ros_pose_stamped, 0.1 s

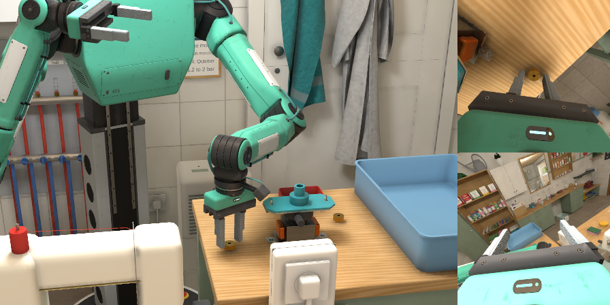R 500 -168 504, 73 68 -7, 67 -72 -17, 110. L 611 -15 27, 0 -1 -100, 9 -100 1, 39. Base. Camera 1683 -672 733, -79 48 -37, 52 85 0
right_pose: {position: {x: 0.4998, y: -0.1682, z: 0.5041}, orientation: {x: -0.701, y: -0.210, z: -0.609, w: 0.306}}
right_gripper: {position: 0.1100}
left_pose: {position: {x: 0.6107, y: -0.0147, z: 0.0273}, orientation: {x: 0.999, y: 0.047, z: -0.002, w: 0.005}}
left_gripper: {position: 0.0394}
base: {forward: 0.0000, left: 0.0000, turn_left: 0.000}

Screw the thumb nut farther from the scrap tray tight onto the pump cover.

right_pose: {position: {x: 0.4999, y: -0.1681, z: 0.5040}, orientation: {x: -0.701, y: -0.210, z: -0.609, w: 0.306}}
left_pose: {position: {x: 0.6107, y: -0.0138, z: 0.0172}, orientation: {x: 0.999, y: 0.047, z: -0.001, w: 0.005}}
base: {forward: 0.0001, left: 0.0000, turn_left: 0.000}
